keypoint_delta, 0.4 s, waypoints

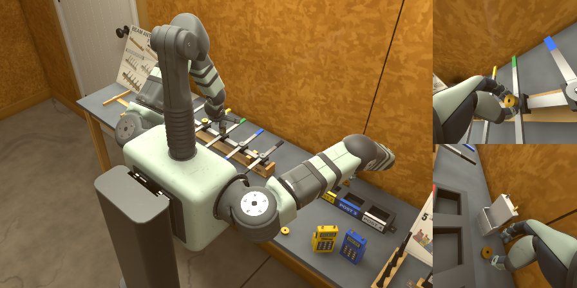R 458 966 968, -10 99 1, 5 -1 100, 35, tips 12 15 104, 20 63 105, 6 63 105, -9 34 55. L 6 939 1189, -1 100 0, -16 0 -99, 18, tips 13 -24 104, 20 -56 106, 6 -54 104, -9 -35 48. Base. Camera 1031, -1 65 76, 100 2 0

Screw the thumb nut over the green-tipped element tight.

R500500500500500505500500496t500500500i500500500m500500500r500500500 L500501499489500524514500478t500490498i499508498m500502499r500500500 B500500500
